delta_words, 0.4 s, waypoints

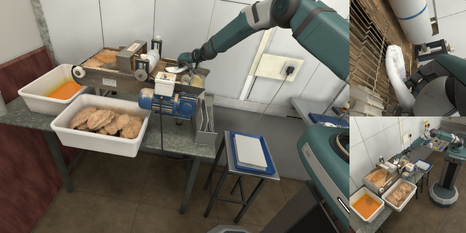R 106 411 976, 14 84 52, -82 -20 53, 27, tips 16 32 123, 20 82 125, 4 66 125. Base. Camera 1465, 7 60 79, 99 -12 0

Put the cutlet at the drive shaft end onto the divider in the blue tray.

R left 4 away 4 tipnear 1 tipright 1 close 24t500510497i501489499m500494499 B500500500
